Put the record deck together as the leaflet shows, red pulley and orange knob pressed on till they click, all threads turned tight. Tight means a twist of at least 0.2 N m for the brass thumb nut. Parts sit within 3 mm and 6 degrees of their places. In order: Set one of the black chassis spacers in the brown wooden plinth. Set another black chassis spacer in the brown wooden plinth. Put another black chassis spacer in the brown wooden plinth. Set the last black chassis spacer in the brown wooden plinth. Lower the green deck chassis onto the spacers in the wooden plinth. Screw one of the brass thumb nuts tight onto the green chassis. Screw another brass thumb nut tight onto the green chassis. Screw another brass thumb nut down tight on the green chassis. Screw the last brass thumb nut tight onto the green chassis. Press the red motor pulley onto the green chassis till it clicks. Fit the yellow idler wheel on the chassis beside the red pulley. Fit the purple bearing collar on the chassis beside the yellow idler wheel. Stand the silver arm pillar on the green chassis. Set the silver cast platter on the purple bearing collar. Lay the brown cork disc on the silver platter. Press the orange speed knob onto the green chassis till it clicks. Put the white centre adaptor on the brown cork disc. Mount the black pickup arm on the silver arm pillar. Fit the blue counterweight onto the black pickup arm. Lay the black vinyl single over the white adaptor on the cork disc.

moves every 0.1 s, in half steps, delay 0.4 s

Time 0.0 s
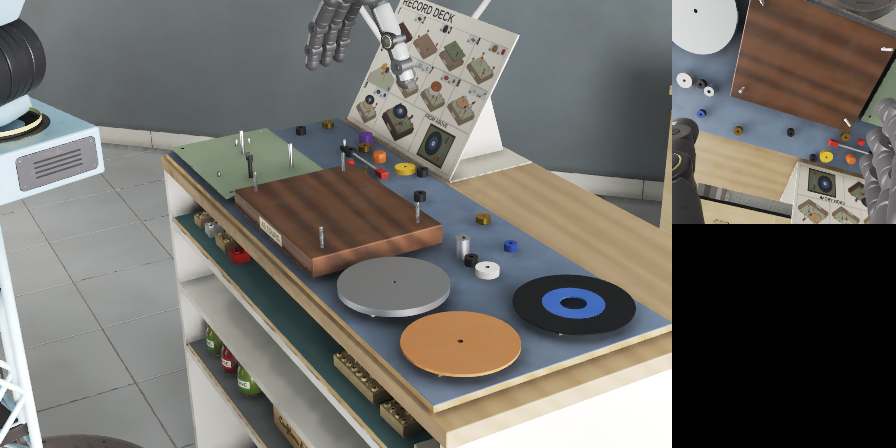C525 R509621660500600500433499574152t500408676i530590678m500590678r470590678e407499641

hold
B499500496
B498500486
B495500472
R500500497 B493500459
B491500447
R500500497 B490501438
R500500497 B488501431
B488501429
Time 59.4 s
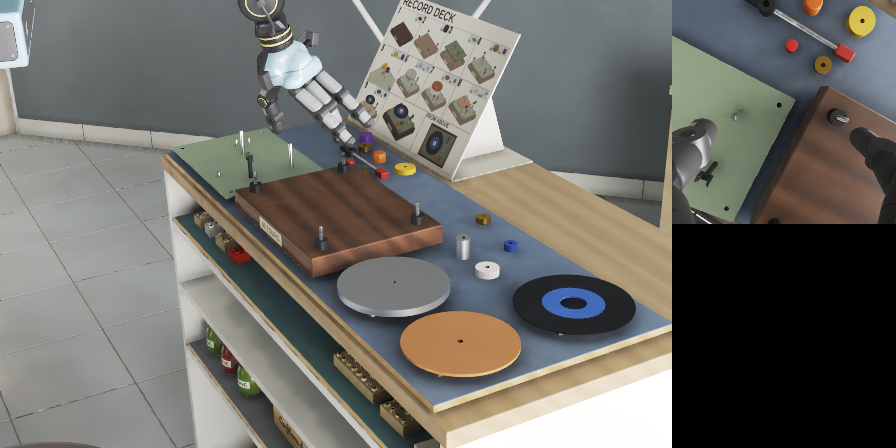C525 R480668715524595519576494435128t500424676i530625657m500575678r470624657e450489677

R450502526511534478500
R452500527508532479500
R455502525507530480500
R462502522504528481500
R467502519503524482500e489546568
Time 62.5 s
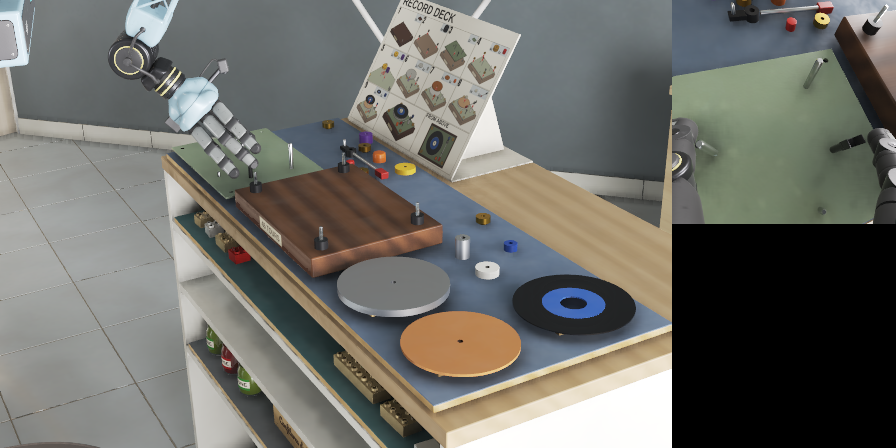C525 R451683730570571500511490401152t500407676i530625657m500591678r470624657e452530713

Rt500508500m500492500
Rt500510500m500491500
Rt500510500m500490500
Rt500509499m500496499
Rt500499501i500499501m500495502
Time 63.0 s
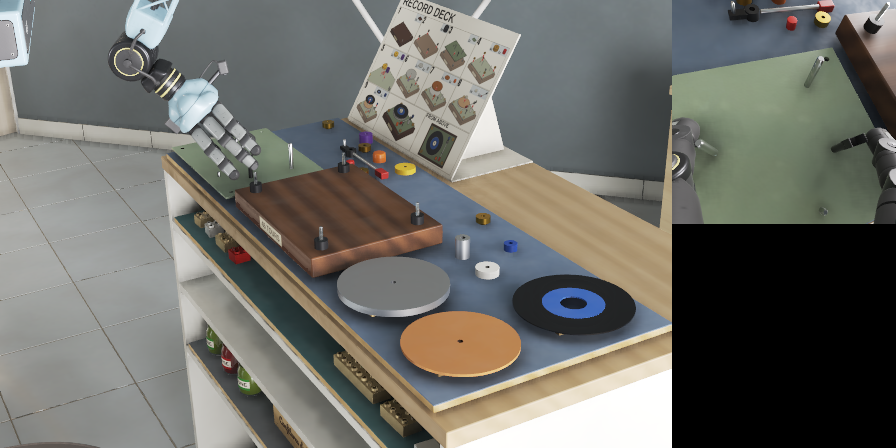C525 R451684730570571501511490401152t500410676i530625657m500588678r470624657e452530713

R498498499t500511504i500494505m500473505r500495504
Rt500527505i500493506m500450502r500493506
Rt500537504i500492506m500441498r500492506
Ri500492506r500492506
Rt500537502i500492506m500439495r500492506
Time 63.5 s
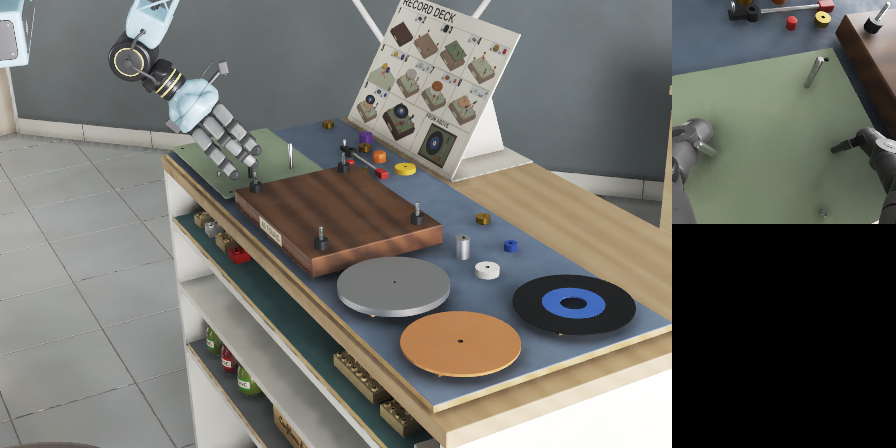C525 R451684730570571501511491401135t500421676i530625657m500579678r470624657e452530713

Ri500492505r500492505
Ri500492505r500492505
Ri500492505r500492505
Ri500492505r500492505
Ri500492505r500492505
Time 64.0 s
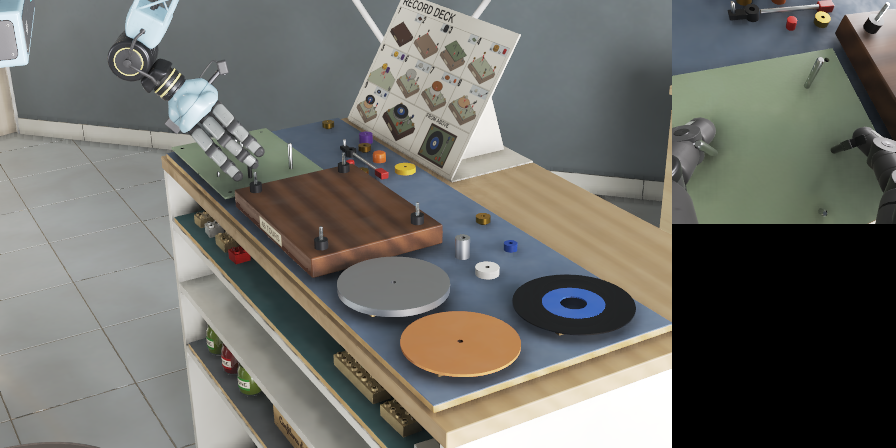C525 R451684730570571501511490401130t500424677i530612667m500577679r470612667e452530713

Ri500493503m500438496r500494503
hold
R500498500
Rt500532503i500498501r500497501
hold
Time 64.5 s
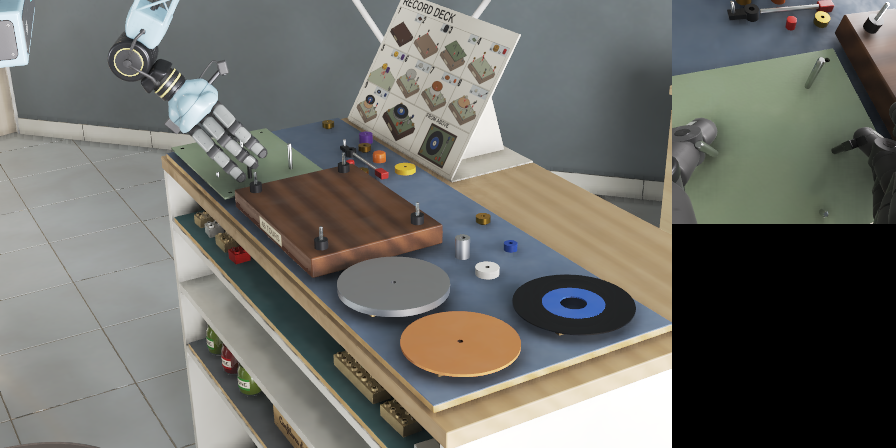C525 R451684730570571501511490401129t500425677i530600674m500577678r470600674e452530713

R500496500
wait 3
R498488499
R500474497
R501452496
R501432491
R508410479
R518404464
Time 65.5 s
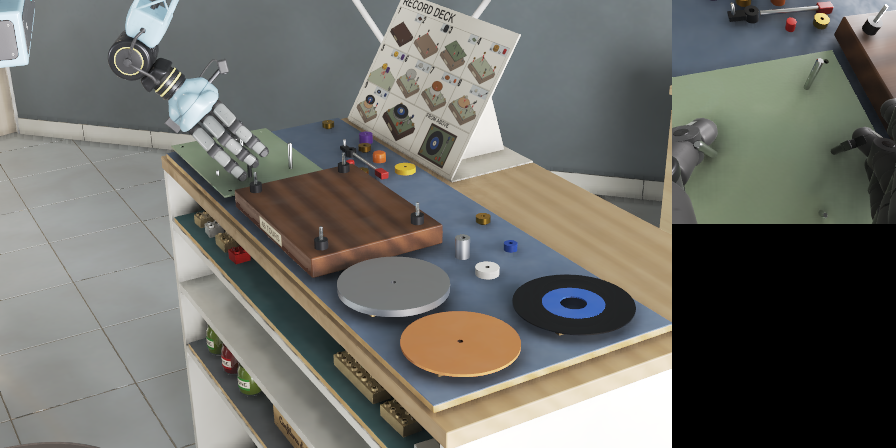C525 R451683730571571500511490401128t500425676i530595676m500576678r470595676e452530713

R530414443
R542436427501502498500
R550460413
R554480406502500497500
R556492400
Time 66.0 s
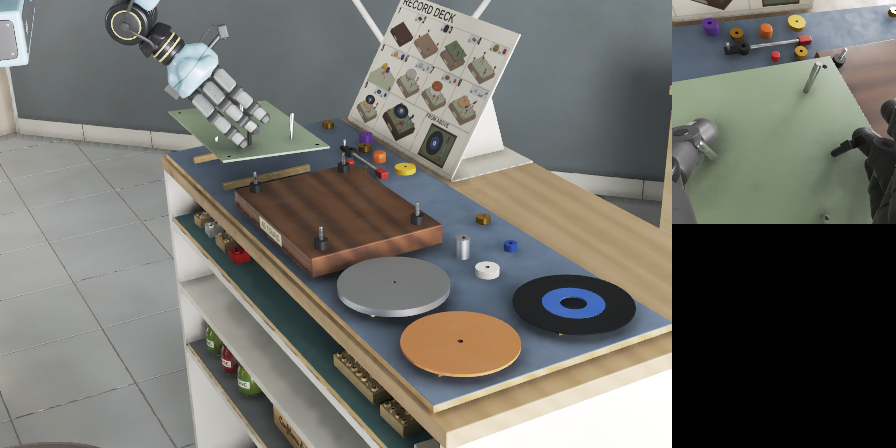C525 R454663725570571501511490401128t500425676i530595676m500576678r470595676e450510705

R558496401
R557496403501502498500
R555496402
R555498402501500498500
R555496402502500497500
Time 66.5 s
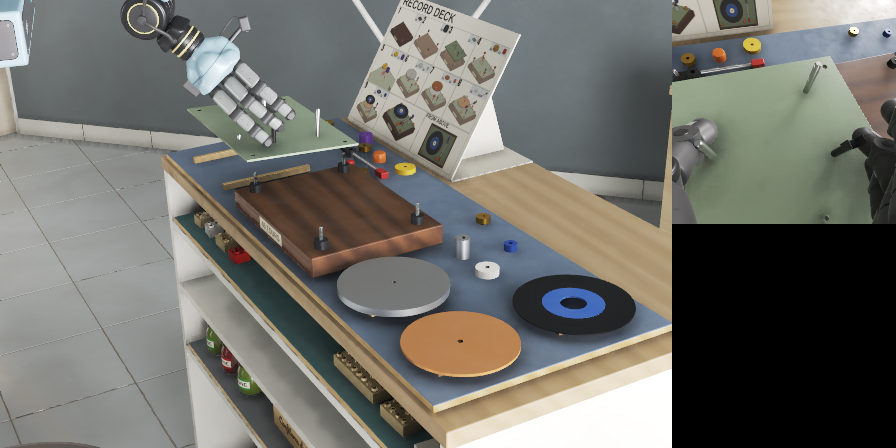C525 R468656701572570501511491401128t500425676i530595676m500576678r470595676e454499685

R554496403
R552498409
R545500422501500498500
R536506435
R525518454
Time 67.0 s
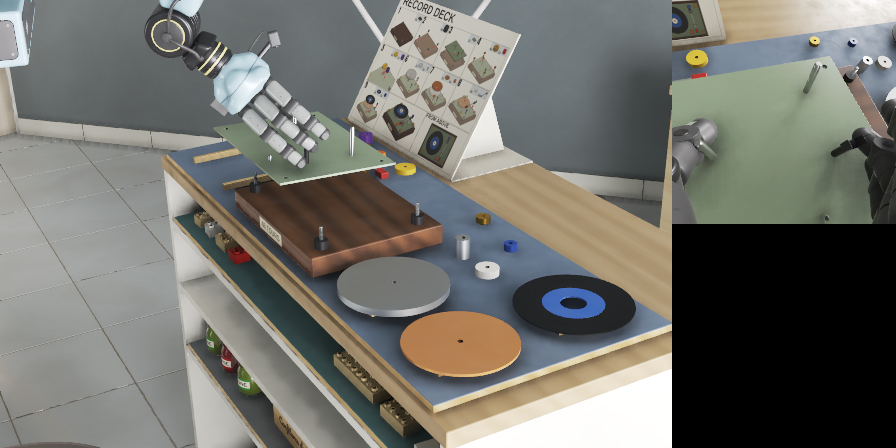C525 R483656676573568501510491401128t500425676i530595676m500576678r470595676e460497663

R515528472
R506526487
R501518496
R499506502
hold
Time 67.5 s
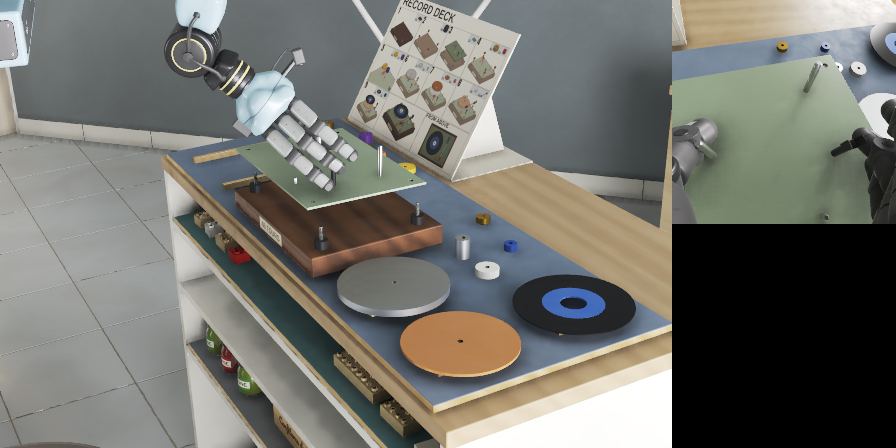C525 R493659659574567501510491401128t500425676i530595676m500576678r470595676e462498646

hold
hold
R498498499503500500500
R500498500
R502504501502500497500
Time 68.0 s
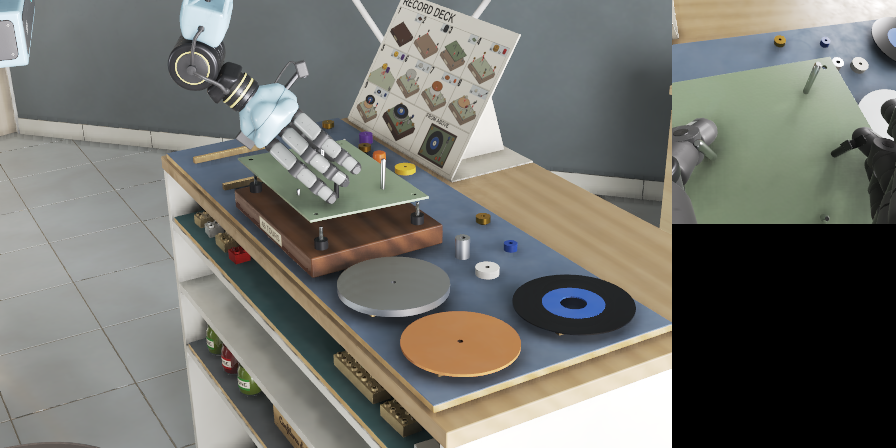C525 R494663658574567501510491401128t500425676i530595676m500576678r470595676e465503644

R504508505503500495500
R502510504
R500506503502500497500e505514506
R497502500
hold
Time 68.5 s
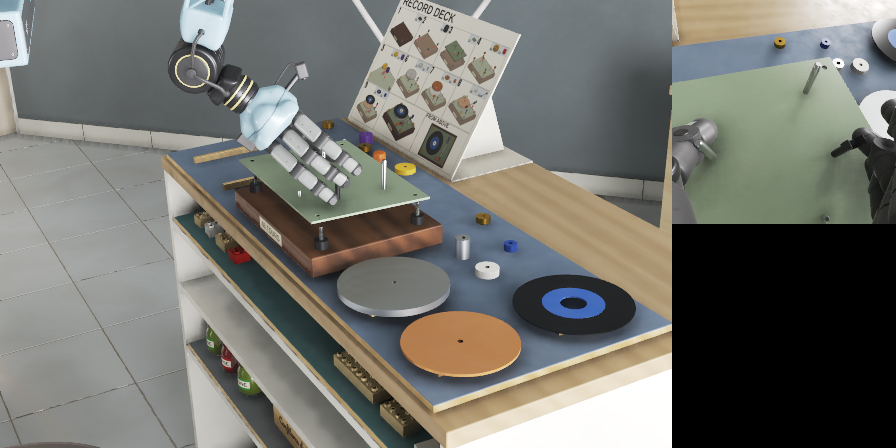C525 R495664658575566502510491401128t500425676i530595676m500576678r470595676e465504644

R500496500502500501500
R498496499
hold
hold
R498498499501498498500
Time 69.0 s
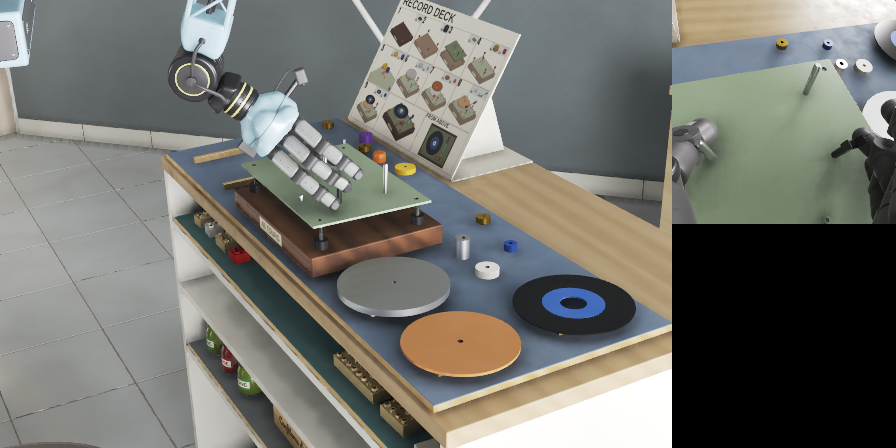C525 R495666659576565502510492401128t500425676i530595676m500576678r470595676e467508645

R498500499
R498506499
R500508500
R498508499
R498508499
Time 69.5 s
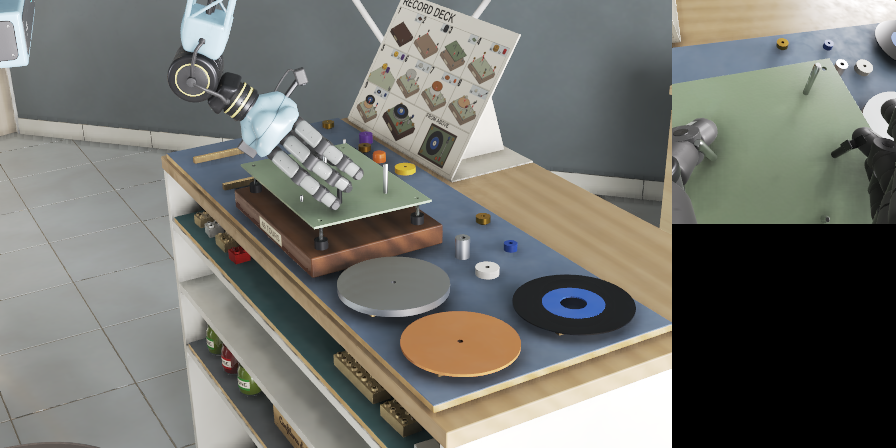C525 R495666658576564503511492401128t500425676i530595676m500576678r470595676e467508645

R497508500
R499508502
R499506502
R498508499
R498508499
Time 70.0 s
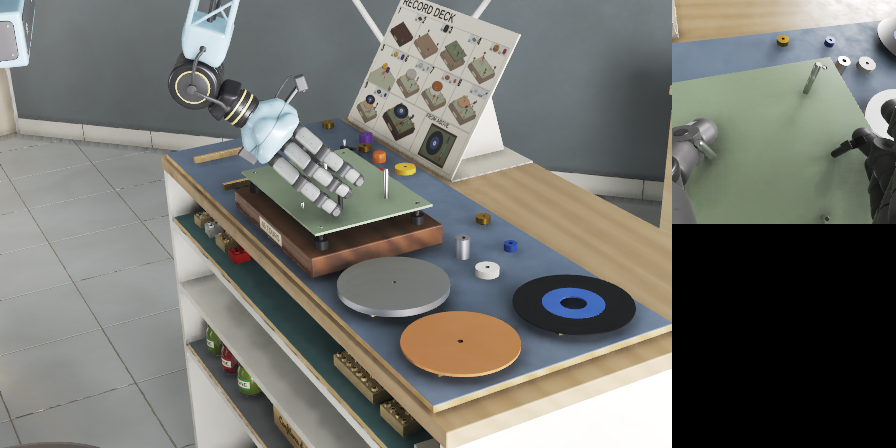C525 R495669658577564503511492401128t500425676i530595676m500576678r470595676e469511645

R498508499
R497508500
R497506500
R500502500
hold
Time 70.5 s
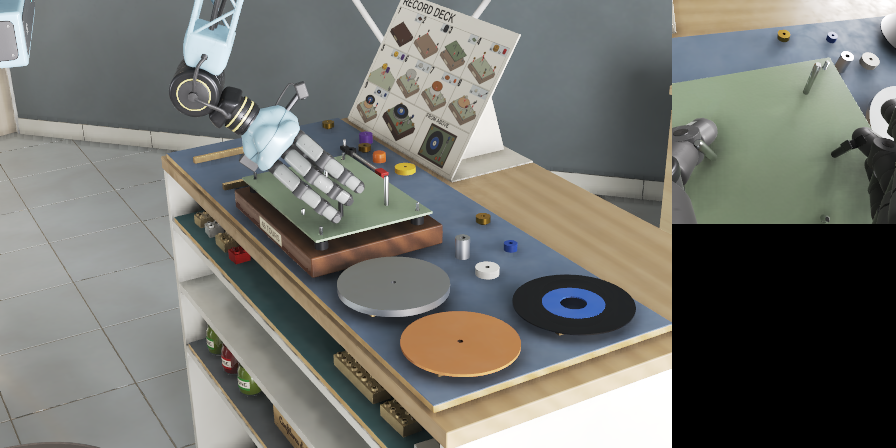C525 R496672658577564503511492401128t500425676i530595676m500576678r470595676e470514645

hold
R500496500
hold
hold
hold
hold
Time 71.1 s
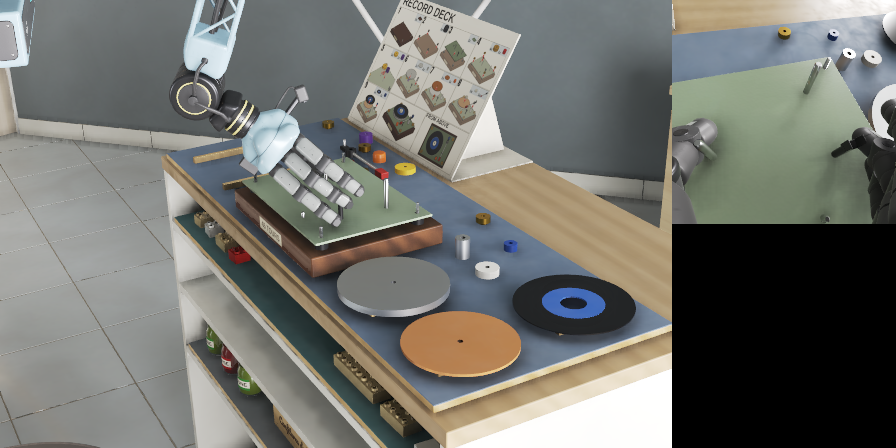C525 R495673658577564503511492401127t500425676i530595676m500576678r470595676e471516645

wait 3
R498500499500500500500t500523503m500457501
R498502499t500507501m500487502
Rt500499500m500500501
R498504499500500500500
Rt500500501m500499501
R500502500t500500501m500499501
Rt500498501m500501500
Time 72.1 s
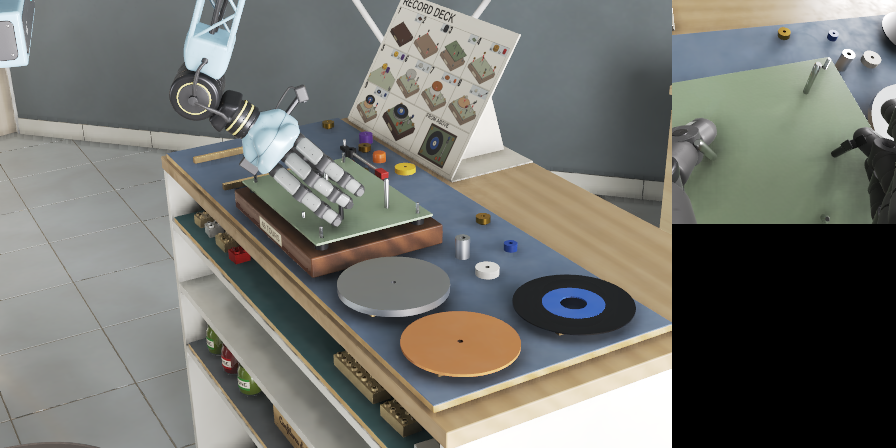C525 R495673658577564503511491401130t500424676i530595676m500577678r470595676e471516645

Rt500491501i500511494m500507500r500511494
Rt500487500i500519489m500509500r500519489
Rt500488499i500520488r500520488
Rt500496499i500518488m500501500r500518488
Rt500501500i500511492m500499500
Rt500502500i500507494r500507494
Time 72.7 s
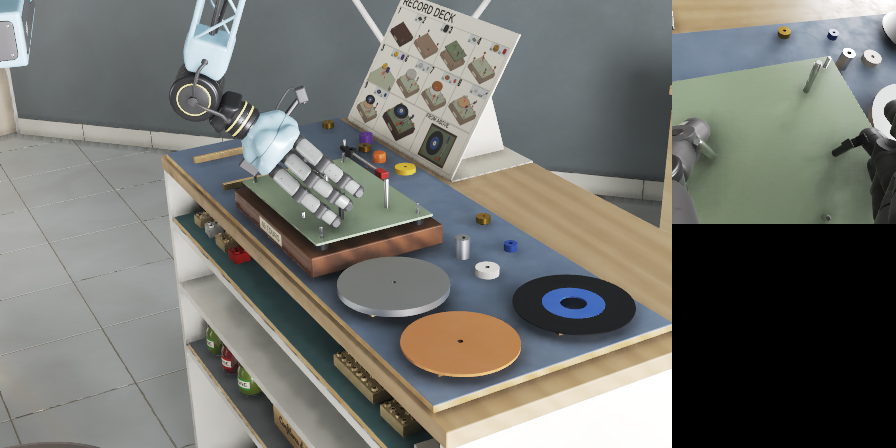C525 R495674658577564503511491401146t500416677i530600673m500585678r470600673e471517645

Ri500504496
Rr500503498
hold
R500496500
R500488500
